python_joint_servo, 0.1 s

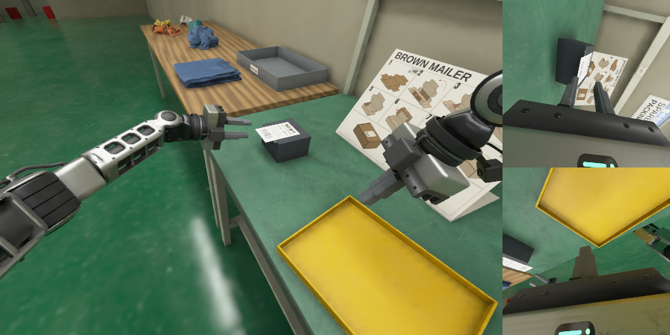R joints 105 53 -104 111 111 -65 -49, 417 -132 152, 1 41 -91, -98 -19 -10, 0. L joints 56 33 -53 57 128 -42 -167, 662 144 106, 54 -80 -26, 15 -21 97, 30. Torso joints 367. Base. Head 11 41. Camera 123 17 448, 74 15 -66, 20 -98 0
right.servo_j([1.826, 0.917, -1.811, 1.937, 1.938, -1.128, -0.853])
right.gripper.move(0.000)
left.servo_j([0.970, 0.581, -0.930, 1.002, 2.243, -0.729, -2.913])
left.gripper.move(0.030)
torso.move(0.367)
base.move(0.000, 0.000, 0.000)
head.move(0.201, 0.722)

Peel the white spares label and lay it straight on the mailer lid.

right.servo_j([1.826, 0.916, -1.812, 1.936, 1.938, -1.127, -0.854])
left.servo_j([0.973, 0.496, -0.911, 0.893, 2.234, -0.741, -2.973])
